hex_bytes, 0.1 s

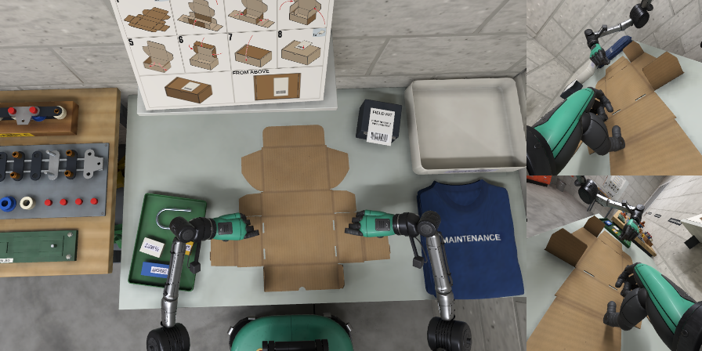R 284 1169 65, -27 96 0, -96 -27 3, 17, tips 17 25 107, 17 70 107, 6 43 75, -10 40 66, -22 39 60. L -59 1168 56, 27 96 1, -96 27 -8, 17, tips 17 -25 106, 17 -69 107, 6 -44 74, -10 -40 66, -22 -39 60. Base. Camera 1211, 0 98 20, 100 0 0

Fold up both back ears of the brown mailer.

7297ED83D8477F181AD1580080080080080080080080080080080080080080080072A81983C7B97FB7DED22800800800800800800800800800800800800800800800800800800
